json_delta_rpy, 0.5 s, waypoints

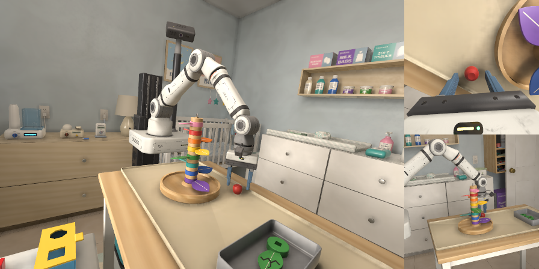R 666 61 42, -1 0 -100, -80 -60 0, 62. Base. Camera 1093 -462 320, -78 60 -16, 59 80 10

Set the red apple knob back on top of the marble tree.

{"arm": {"position": {"x": -0.1, "y": -0.2, "z": -19.3}, "rotation": {"roll": 0.0, "pitch": -0.1, "yaw": 0.0}}}
